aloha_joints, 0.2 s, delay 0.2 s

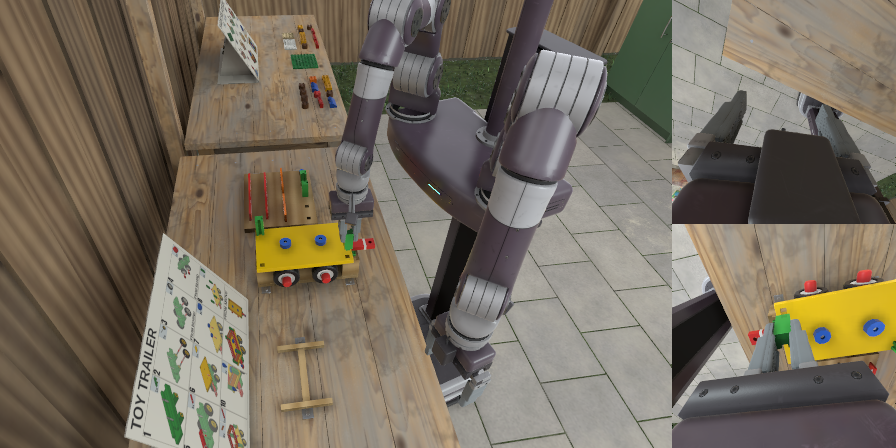R joints -37 9 62 86 0 23 142, 323 7 949, 0 0 -100, 96 -26 0, 19. L joints 41 35 7 120 -1 17 -40, 319 411 981, 0 0 -100, 1 -100 0, 94. Torso joints 808. Base. Camera 673 668 1693, -31 -65 -69, -91 41 3
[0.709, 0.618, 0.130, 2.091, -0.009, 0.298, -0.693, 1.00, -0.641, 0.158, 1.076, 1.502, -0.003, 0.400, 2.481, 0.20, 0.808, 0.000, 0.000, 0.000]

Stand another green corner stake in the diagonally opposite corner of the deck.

[0.709, 0.619, 0.130, 2.091, -0.008, 0.299, -0.694, 1.00, -0.645, 0.215, 1.092, 1.466, -0.004, 0.364, 2.477, 0.00, 0.808, 0.000, 0.000, 0.000]
